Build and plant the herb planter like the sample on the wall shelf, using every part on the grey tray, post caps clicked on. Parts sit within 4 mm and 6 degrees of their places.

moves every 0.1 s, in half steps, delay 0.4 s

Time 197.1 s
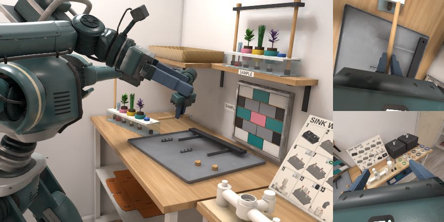C514 R514525403592540500500500400110e403514359 L521593608489594531580489559013e455543612

L472458549475494475500
L470460550475494475500
L470462548473494475500
L472464548473494475500e451514506
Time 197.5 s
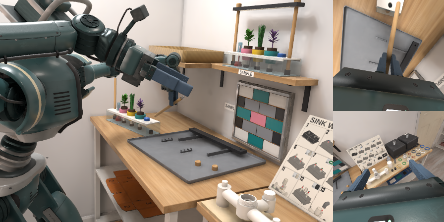C514 R514525403592540500500500400110e403514359 L514582619508599513575486565013e437542619

L474468547473494475500e458516501
Re500502500 L475470544473494477500e466516501
L474472542471494478500
L474476541471494478500
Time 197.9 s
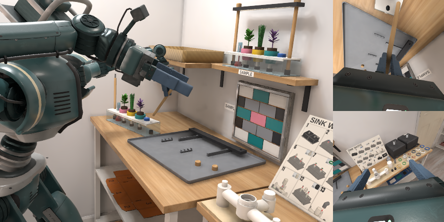C514 R514525403592540500500500400110e403514359 L507572631529595492568486572013e421545622

L475480538471494478500
L476482535471496476500
L479488530471496476500
L480496528472496480500
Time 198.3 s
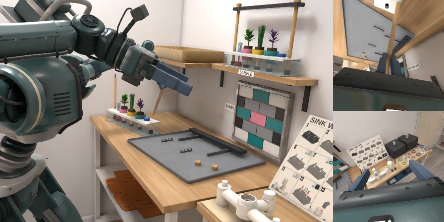C514 R514525403592540500500500400110e403514359 L502566639543587477563489577013e416547622

L486508520478498486500
L490518514487498492500
L494516506
hold
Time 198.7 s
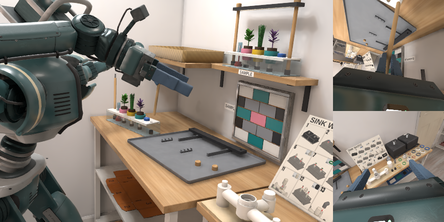C514 R514525403592540500500500400110e403514359 L497563647559571461559495581013e411549622

hold
hold
hold
hold
